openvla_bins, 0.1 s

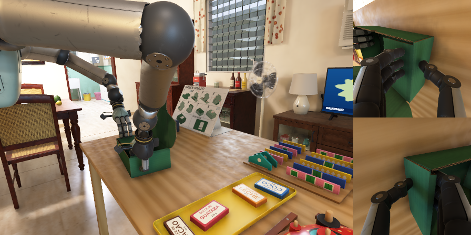R -136 187 778, -16 78 60, -43 -60 67, 4, tips 0 -6 143, 23 15 146, 0 15 146, -23 15 145. L -250 90 991, 30 90 -33, -32 42 85, 27, tips 0 22 145, 23 -22 147, 0 -23 147, -23 -21 146. Base. Camera 411, -4 -97 -25

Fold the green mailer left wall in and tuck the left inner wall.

128 128 128 128 128 128 0 128 128 128 128 128 128 128 128 128 128 128 128 127 129 129 131 128 129 50 128 128 128 128 129 127 128 128 128 128 128 128 128 128 128
